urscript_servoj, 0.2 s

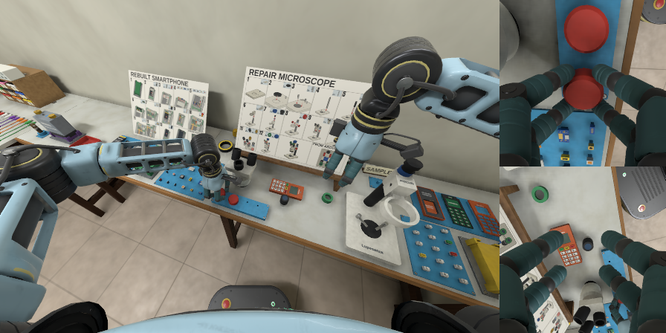R joints 111 61 -90 123 -71 100 99, 375 -212 1057, 0 -1 -100, -81 59 0, 32, tips 19 -24 131, 19 24 131, -19 24 131, -19 -24 131. L joints 84 38 -99 106 -101 76 -129, 446 106 848, 6 -3 -100, -94 33 -6, 14, tips 19 16 131, 19 -15 131, -19 -16 131, -19 16 131. Torso joints 673. Base. Head 0 50. Camera 130 -1 1368, 64 0 -77, 0 -100 0
servoj([1.9457, 1.0709, -1.5763, 2.1492, -1.2435, 1.7512, 1.7364]) # right
rq_move(182) # right
set_thumb([0.019, -0.024, 0.131]) # right
set_index([0.019, 0.024, 0.131]) # right
set_middle([-0.019, 0.024, 0.131]) # right
set_ring([-0.019, -0.024, 0.131]) # right
servoj([1.4681, 0.6614, -1.7366, 1.8563, -1.7621, 1.3273, -2.2571]) # left
rq_move(223) # left
set_thumb([0.019, 0.016, 0.131]) # left
set_index([0.019, -0.015, 0.131]) # left
set_middle([-0.019, -0.016, 0.131]) # left
set_ring([-0.019, 0.016, 0.131]) # left
set_torso([0.673])
set_base([0.000, 0.000, 0.0000])
set_head([-0.0013, 0.8717])

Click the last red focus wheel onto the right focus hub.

servoj([1.8922, 0.8383, -1.6210, 2.0914, -1.2954, 1.6285, 2.0498]) # right
servoj([1.5627, 0.7280, -1.7075, 1.8924, -1.6639, 1.3925, -2.2596]) # left
rq_move(255) # left
set_thumb([0.019, 0.005, 0.127]) # left
set_index([0.019, 0.002, 0.124]) # left
set_middle([-0.019, 0.001, 0.124]) # left
set_ring([-0.019, 0.000, 0.124]) # left
set_base([0.000, 0.000, 0.0002])
set_head([-0.0033, 0.8710])
